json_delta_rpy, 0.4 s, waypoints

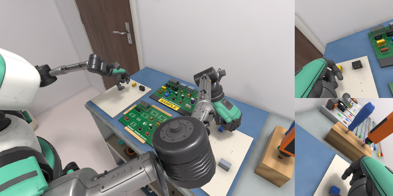R 667 -353 61, 0 0 -100, -1 -100 0, 21, tips 15 21 124, 15 71 125, 7 44 74, -10 40 66, -21 39 59. L 575 144 93, 8 -17 -98, -95 -32 -2, 18, tips 17 -24 107, 17 -69 108, 6 -43 74, -10 -40 65, -22 -39 59. Base. Camera 216 -425 551, 51 57 -64, 69 -72 -10

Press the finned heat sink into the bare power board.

{"right": {"position": {"x": 0.1, "y": 0.1, "z": -0.2}, "thumb": {"thumb_x": 0.0, "thumb_y": 0.3, "thumb_z": 0.0}, "index": {"index_x": -0.1, "index_y": -0.1, "index_z": 0.0}, "middle": {"middle_x": 0.0, "middle_y": 0.0, "middle_z": 0.1}, "ring": {"ring_x": 0.0, "ring_y": 0.3, "ring_z": -0.4}, "little": {"little_x": 0.4, "little_y": 0.0, "little_z": -0.4}}, "left": {"position": {"x": 16.6, "y": 69.9, "z": -4.5}, "rotation": {"roll": -2.2, "pitch": 0.0, "yaw": 13.5}, "grip": 0.15, "thumb": {"thumb_x": 0.1, "thumb_y": -1.0, "thumb_z": -0.3}, "index": {"index_x": -0.2, "index_y": 2.8, "index_z": -0.1}, "middle": {"middle_x": -0.1, "middle_y": -0.2, "middle_z": 0.2}, "ring": {"ring_x": -0.1, "ring_y": 0.1, "ring_z": 0.0}, "little": {"little_x": 0.2, "little_y": 0.0, "little_z": 0.0}}, "base": {"forward": 0.0, "left": -0.1, "turn_left": 0.0}}
